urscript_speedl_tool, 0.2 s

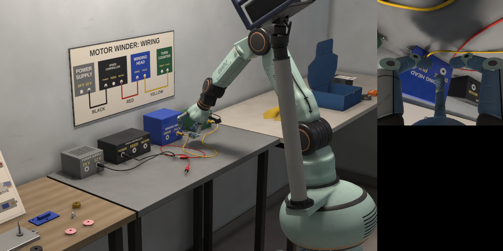R -6 754 2243, -43 85 31, -55 2 -83, 32, tips 0 -23 133, 22 13 133, -20 11 133. Base. Camera 1616, 0 31 95, 100 0 0

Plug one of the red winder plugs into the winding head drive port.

speedl(in_tool([0.103, 0.222, -0.093, -0.40, 0.46, -0.76]), a=5)
rq_move(200)
set_thumb([0.000, 0.000, 0.000])
set_index([0.000, 0.000, 0.000])
set_middle([0.000, 0.000, 0.000])
set_base([0.000, 0.000, 0.00])
